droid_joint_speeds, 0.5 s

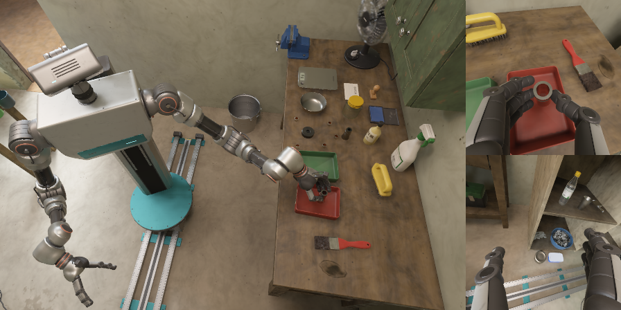R joints 0 18 -10 124 38 -63 49, 572 -200 1, 66 54 -52, 74 -58 34, 126, tips 0 -75 145, 23 74 147, 0 74 147, -23 74 147. L joints 20 37 17 96 11 -85 116, 568 737 111, 50 48 -72, 69 -72 0, 22, tips 0 20 145, 23 -23 146, 0 -20 146, -23 -23 146. Torso joints 719. Base. Camera 877 281 1172, -49 15 -86, 34 94 -3

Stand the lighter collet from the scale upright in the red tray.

[0.00, 0.00, 0.00, 0.00, 0.00, 0.00, 0.00, 0.00, 0.000, 0.000, 0.000, 0.000, 0.000, 0.000, 0.000, 0.000, 0.000, 0.000, 0.000, 0.000, -0.10, -0.07, 0.02, -0.05, -0.05, 0.15, 0.01, 0.95, 0.000, 0.000, 0.000, 0.000, 0.000, 0.000, 0.000, 0.000, 0.000, 0.000, 0.000, 0.000, 0.000, 0.000, 0.000, 0.000]
